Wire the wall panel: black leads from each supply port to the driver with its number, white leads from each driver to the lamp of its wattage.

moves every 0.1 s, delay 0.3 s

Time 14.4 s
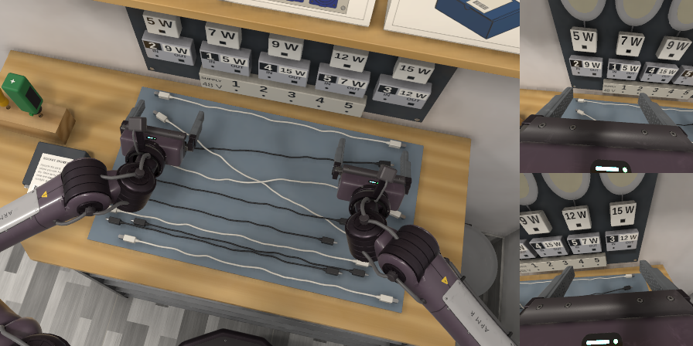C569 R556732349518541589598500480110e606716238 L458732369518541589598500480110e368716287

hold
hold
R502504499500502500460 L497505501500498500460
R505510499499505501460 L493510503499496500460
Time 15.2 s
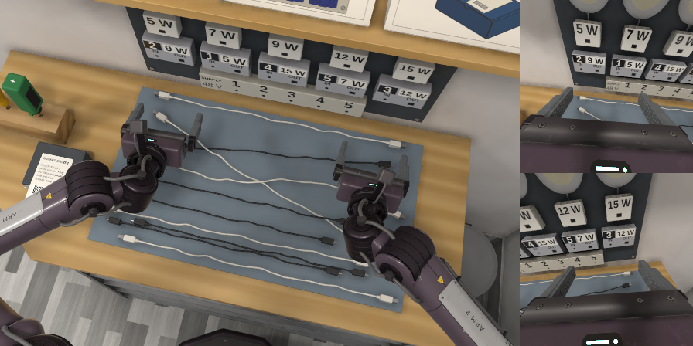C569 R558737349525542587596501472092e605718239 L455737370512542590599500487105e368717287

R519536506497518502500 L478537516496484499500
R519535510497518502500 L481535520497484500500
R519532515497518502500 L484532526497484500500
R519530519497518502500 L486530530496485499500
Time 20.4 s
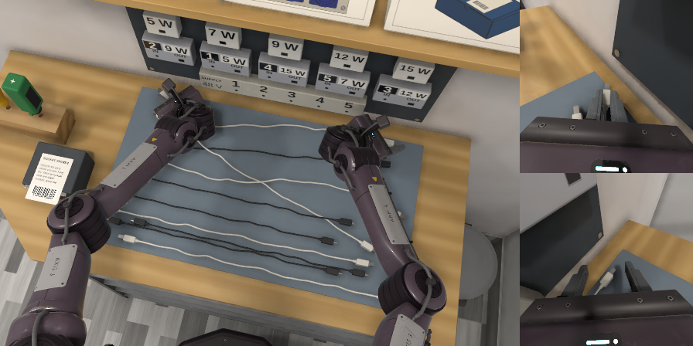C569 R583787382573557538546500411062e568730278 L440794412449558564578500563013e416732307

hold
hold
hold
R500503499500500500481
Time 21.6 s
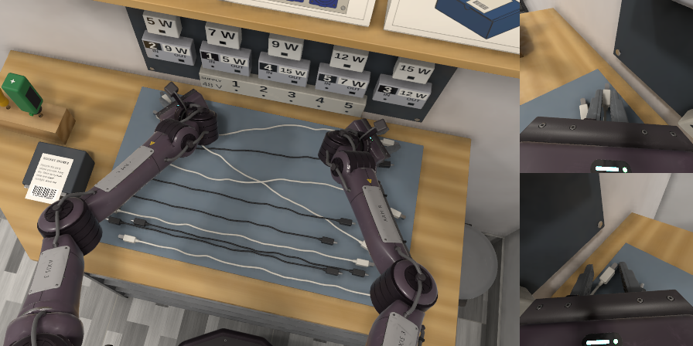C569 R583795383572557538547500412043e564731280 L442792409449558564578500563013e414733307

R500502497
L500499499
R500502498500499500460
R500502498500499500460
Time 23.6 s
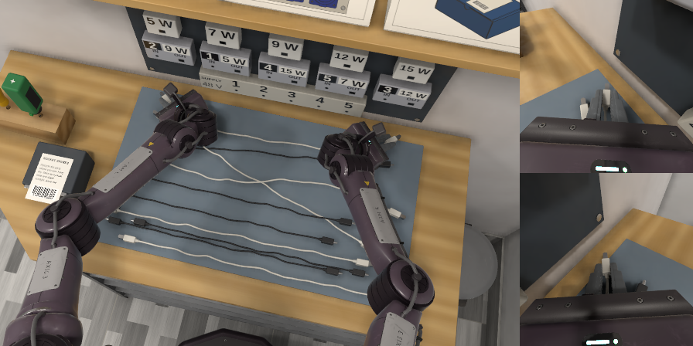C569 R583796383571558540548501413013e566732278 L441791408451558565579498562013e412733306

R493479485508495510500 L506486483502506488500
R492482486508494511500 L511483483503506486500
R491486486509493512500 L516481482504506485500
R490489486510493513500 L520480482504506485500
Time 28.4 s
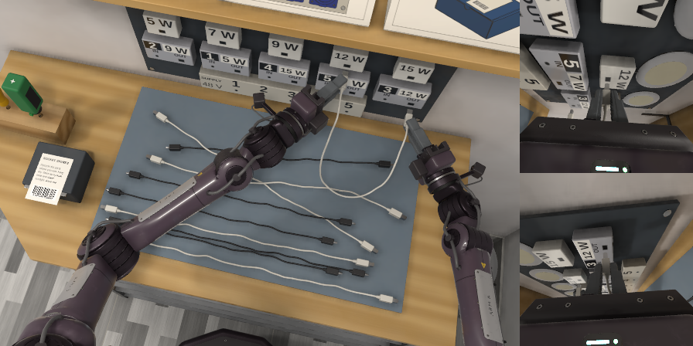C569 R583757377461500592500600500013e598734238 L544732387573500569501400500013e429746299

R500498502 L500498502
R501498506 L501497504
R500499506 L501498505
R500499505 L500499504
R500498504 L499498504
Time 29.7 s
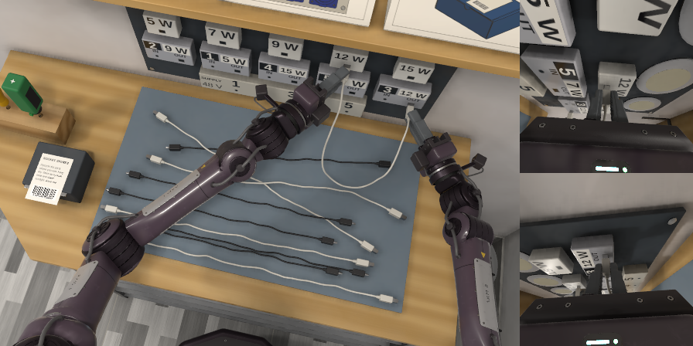C569 R584757382460500592500600500013e596734243 L545731392573500569501400500013e432743300

hold
R499499505 L500498504
R500499508 L501498508
R501498511 L502498511
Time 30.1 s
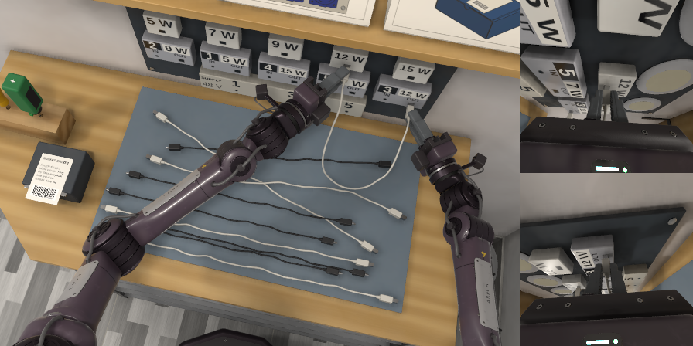C569 R584757382460500592500600500013e596734244 L545731392573500569500400500013e432743300

R501498513 L502499513
R502499513 L502499512
R502499512 L502499512500499499500
R502499513
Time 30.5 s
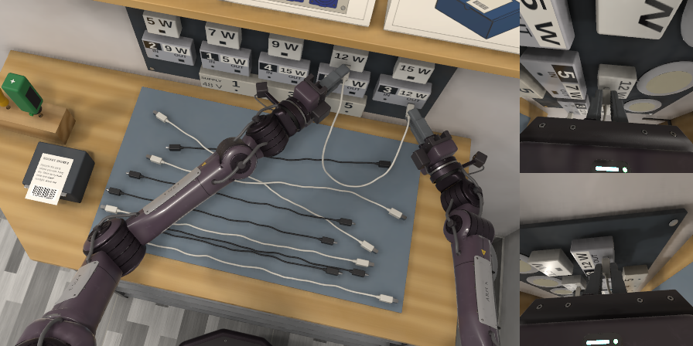C569 R584757383460500592500600500013e595734246 L545731393573501568501400500013e434742301

R502499512
R501499507 L501499507
R499499502 L500499502
R499499499 L499499499
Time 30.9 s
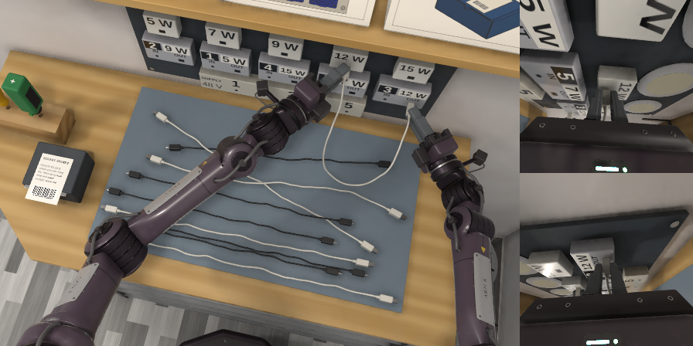C569 R584757383459500591500600500013e594734248 L545731394573500568501400500013e435741302

R498499498 L498498497
R498499498
hold
hold
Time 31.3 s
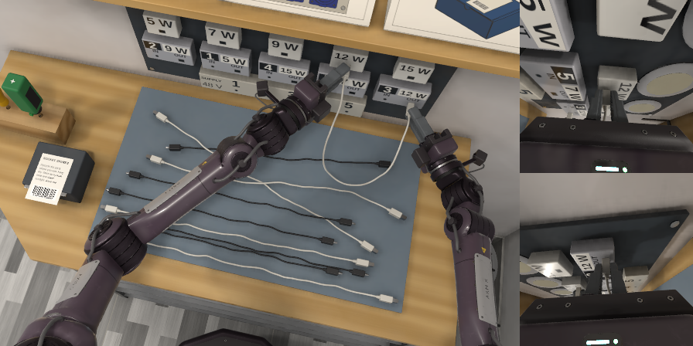C569 R584757383459500591500600500013e595734246 L545731394573500568500400500013e434742301

hold
R498499498500500500514 L498499498500500500514
hold
hold
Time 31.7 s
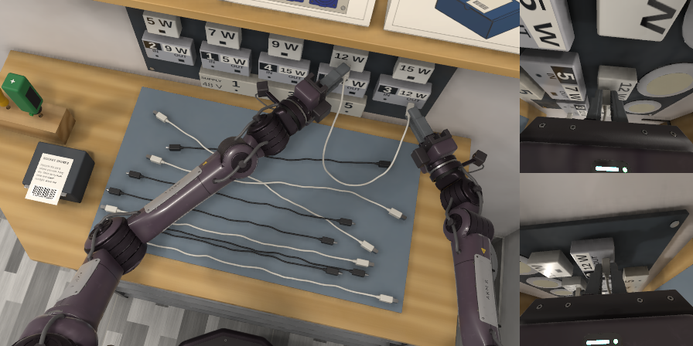C569 R584757383460500592500600500013e595734245 L545731394573500569500400500013e433742301

hold
hold
hold
R499498499 L498499499
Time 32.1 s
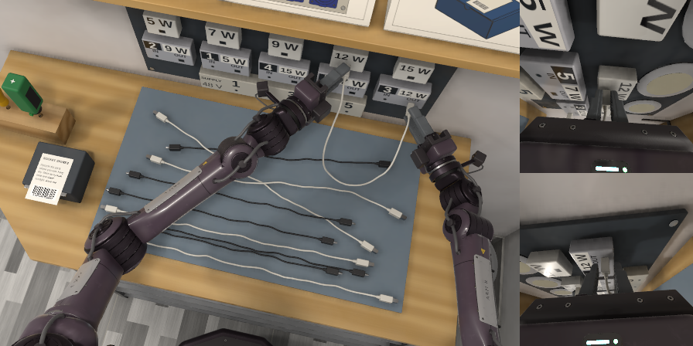C569 R584757383460500592500600500027e595734245 L545731394573500569500400500014e433742301

R500499495 L495499496
R502499489 L491499491
R502498481 L485498484
R500498473 L481498476
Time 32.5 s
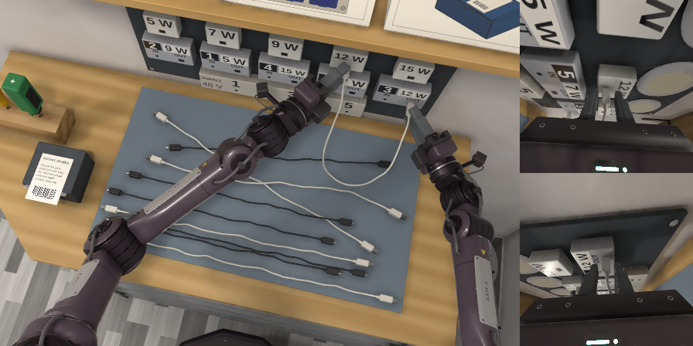C569 R584757383460500592500600500027e596734244 L545731393573500569500400500027e432743300

R488499466 L480499468
R476498463 L481499460
R469499461e509489469 L482499456
R466499462e508487472 L483500455
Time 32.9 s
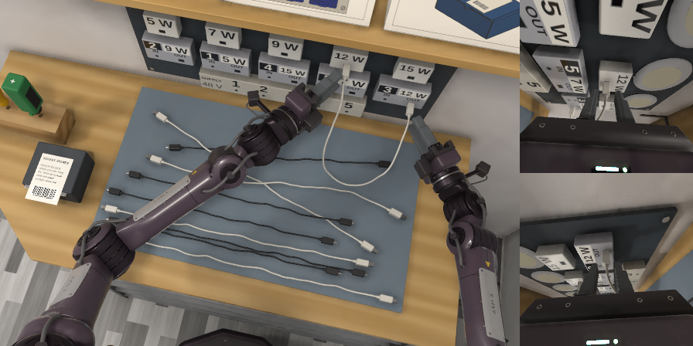C569 R585757375460500592500600500027e598733237 L540731386573500569500400500027e426747298

R469499467 L486500460
R475499474 L489499469
R485499485 L493499482
R493500494 L497500493
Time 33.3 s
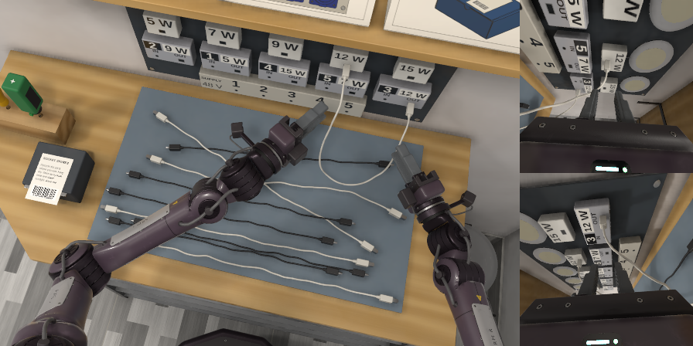C569 R572757356460500592500600500027e604727219 L532731365573500569500400500027e412754288

R498500498 L499500498
hold
hold
hold
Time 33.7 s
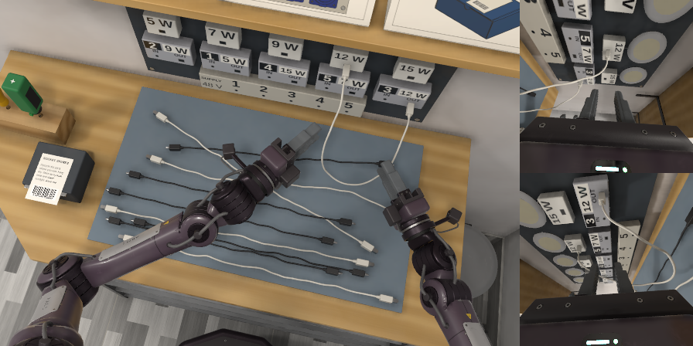C569 R566757351460500592500600500027e604726217 L529731359573500569500400500027e409755286

hold
hold
R499497499 L499498499
R498492499e500494502 L499492499e502493500
R499484499e499486502 L499483499e502484500
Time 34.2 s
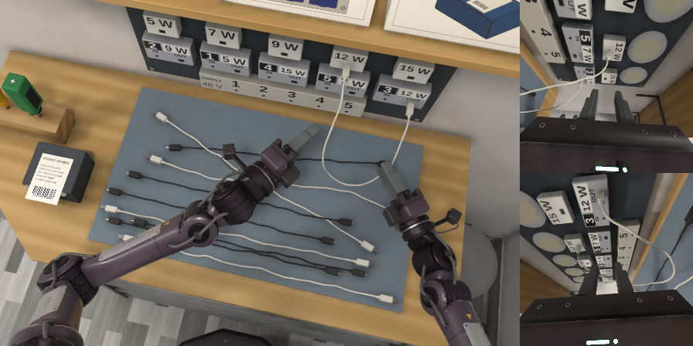C569 R567757351460500592500600500027e604725217 L529731359573500569500400500027e409755286

R499477499e499480501 L498477499e501479501
R498475499e500479501 L498475499e501478502
R499475499e500480501 L499475499e502479502
R499479500e499482501 L499480499e502480501
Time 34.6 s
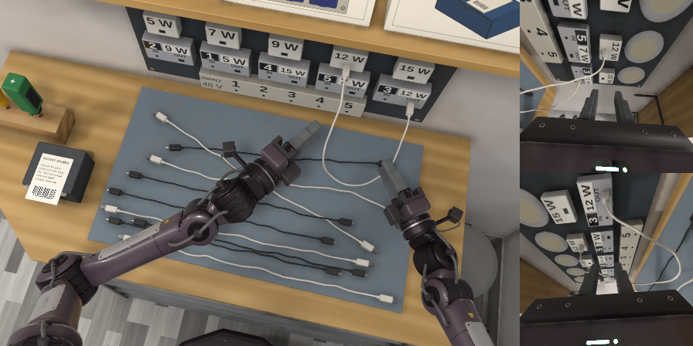C569 R567752351460500592500600500027e604719217 L530726359573500569500400500027e409749286

R499487499e498487502 L499488499e501483499
hold
hold
hold
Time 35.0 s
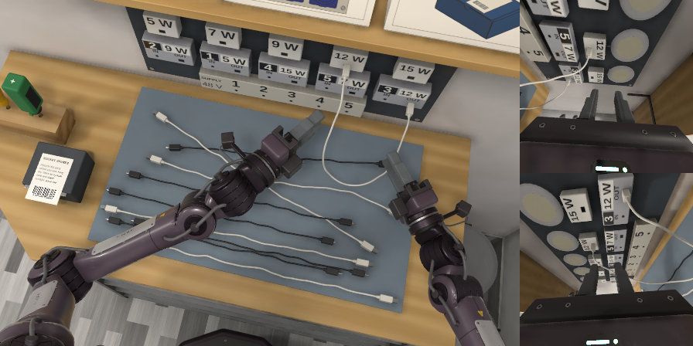C569 R566742351460500592500600500027e604711217 L530716359573500569500400500027e409740286

hold
hold
R499500499498501498500 L494501499500499501500
R500503498496503497500 L488505500499498504500
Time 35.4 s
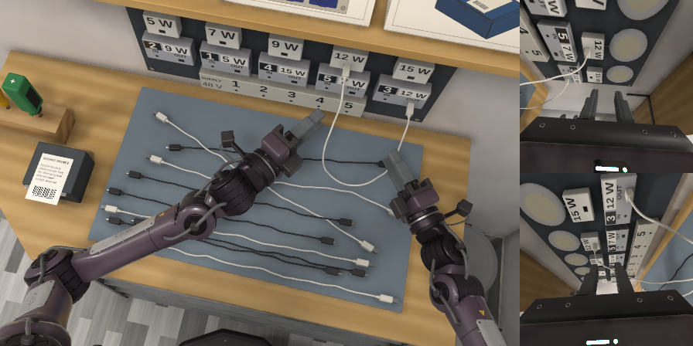C569 R567742351460500592500600500027e604710217 L530716359573500569500400500027e409740286

R501506496494505496500 L480511501497496507500
R502509495492507494500 L473516502496494509500
R504511495490509492500 L467521503496493512500
R504512494488510491500 L463523504495492513500
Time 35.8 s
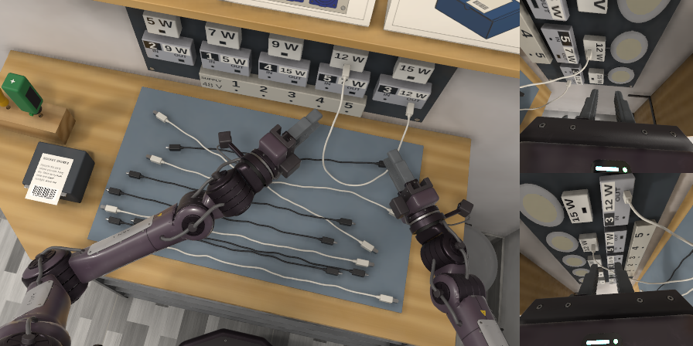C569 R567743350463505593503600496027e605708216 L526718359571504570504400502027e406739285

R505512494488510491500 L461523504495492514500
R505513494488510491500 L461524503495492514500
R505513493487510491500 L462524503495492514500
R505512493487510491500 L462523503495491514500
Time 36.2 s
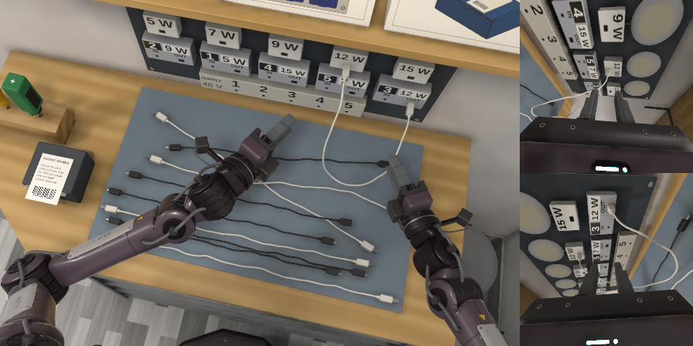C569 R569748349476521595512597481027e606705215 L514727360562519576519402509027e399738283

R506512493488510491500 L461523503495491513500
R505512492488510491500 L461524503494492513500
R505512492488511491500 L462523503494492514500
R505512493487511491500 L463521503495492514500
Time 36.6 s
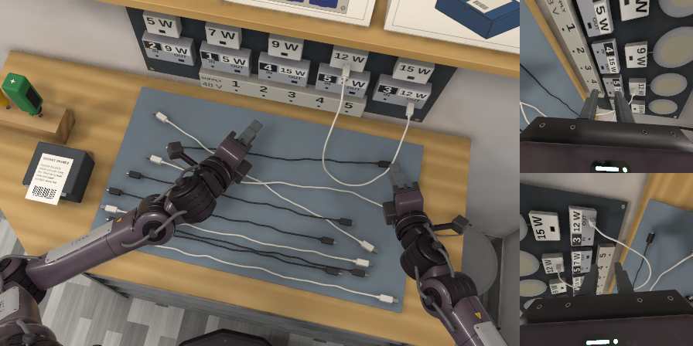C569 R572755346497543590521588458027e607704216 L495739362543539581540411522027e389735280

R505511494487510491500 L466521503495492514500
R505511495488510491500 L468520504495491514500
R505511495488510491500 L471519504495492514500
R504510495488510491500 L472518504495492514500
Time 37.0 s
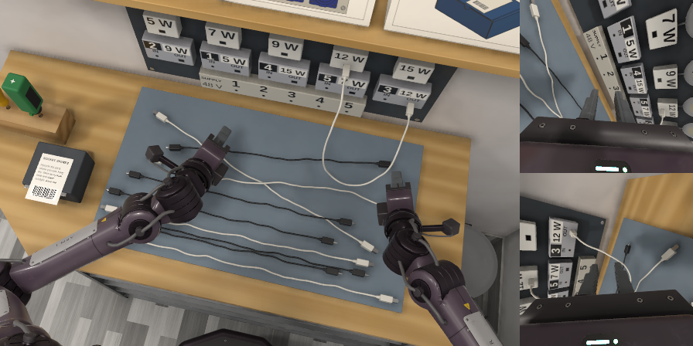C569 R574760343515557581525577441027e605708220 L480748363526552581552422533027e385733278

R504509495488511491500 L472517504495492513500
R504510495487511491500 L471518503495492513500
R504510495487510491500 L472518503495492514500
R504510494488510491500 L472517504495491514500
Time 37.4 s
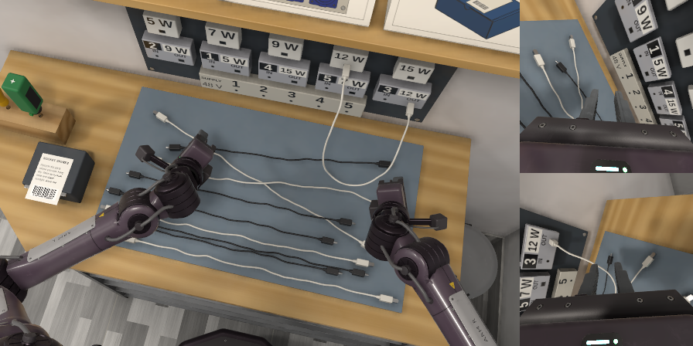C569 R577766341538568563524559423027e598721231 L465758365501563578564439548027e385731280

R504509493488511491500 L472517503494491514500
R504509493487511491535 L472516502494492514535
R503509494487510491500 L473516502495492513500
R503509495488510491500 L474517503495492513500
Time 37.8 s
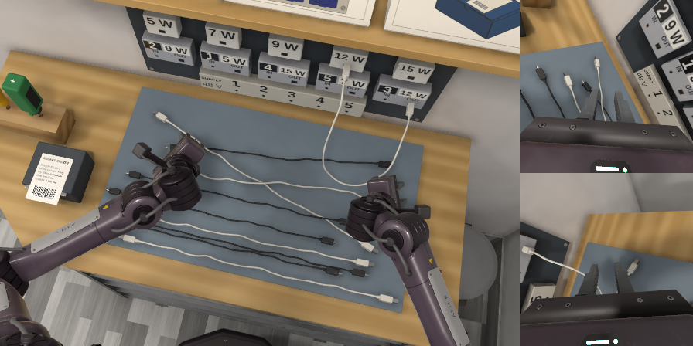C569 R579770339556571543518540410027e584734240 L453766367477567571567458561027e386730283

R502513495488510491500 L479519502495492514500
R502516496488510491500 L485520501495492513500
R501519497489510492500 L491522500495492513500
R500520498490509492500 L496522499496493512500
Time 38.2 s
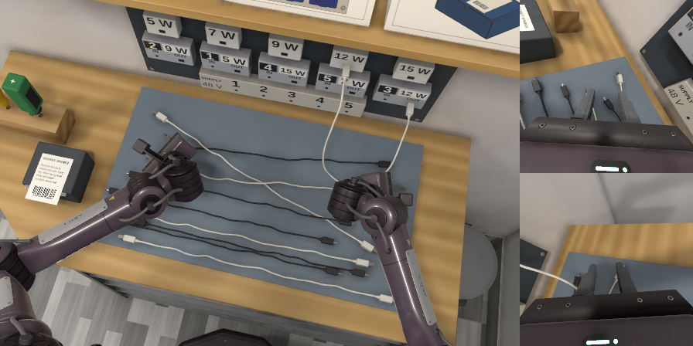C569 R581775337571568519507520402046e574738249 L441774368455566561566478572052e390729287

R500517498492506494500 L499517499497495509500
R500512498495504496500 L500512499498497506500
R500506498498503498500 L500506498499498503500
R500501498499501499500
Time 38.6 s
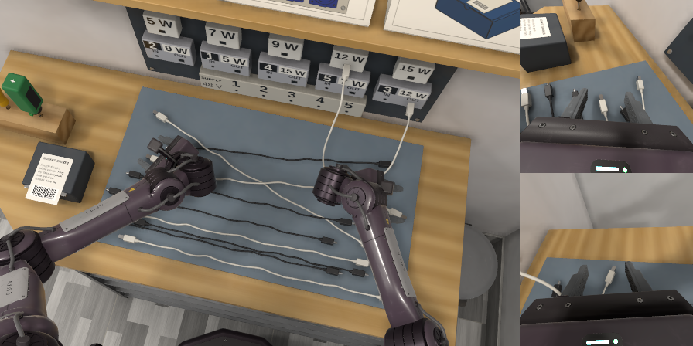C569 R581784336580559497494503400062e568736259 L437784369437559550560495580062e399730293

R499499499
hold
hold
hold
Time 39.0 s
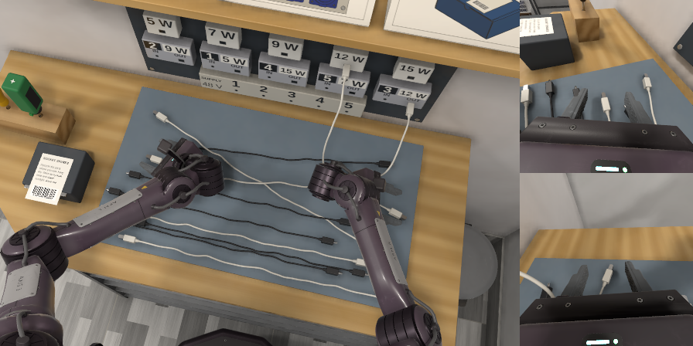C569 R581786336582557492491500400062e566735261 L437786369433557548558499582062e401731293

hold
L500499499
R501499498 L501499499
hold
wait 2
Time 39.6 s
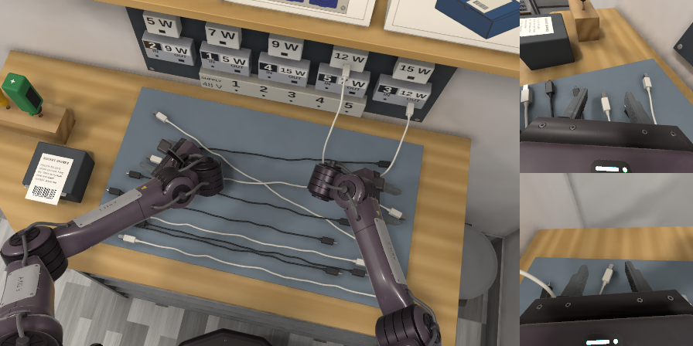C569 R581786336582557493491500400062e566735261 L438786369434558548558499582062e402731293

R500501499500501500469e501497502 L500501499500499500467
R501503499500502500500e501497504 L500503499
R501505499500503500500e498497506 L500505499500498500500
R501506499500504500500 L501506499500497500500
